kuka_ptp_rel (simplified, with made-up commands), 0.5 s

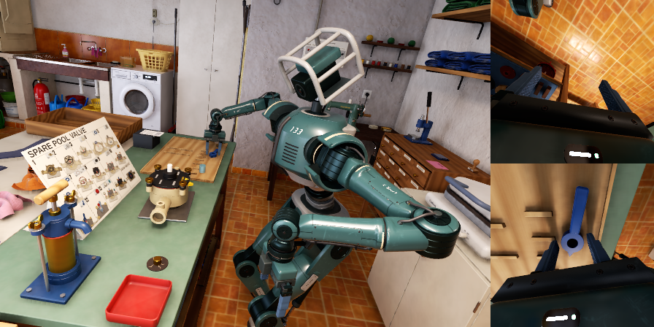R joints 72 107 -91 103 -89 70 91, 263 -576 851, 1 -1 -100, -99 10 -1, 54. L joints 104 100 -118 129 -101 80 -149, 281 403 853, 0 0 -100, 0 100 0, 110. Torso joints 359. Base. Camera 571 916 1437, -29 -88 -38, -96 27 12

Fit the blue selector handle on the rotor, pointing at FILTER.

R: PTP_REL {A1 0.02, A2 0.08, A3 0.27, A4 0.06, A5 0.06, A6 0.33, A7 -0.03}
R: GRIP(28.8)
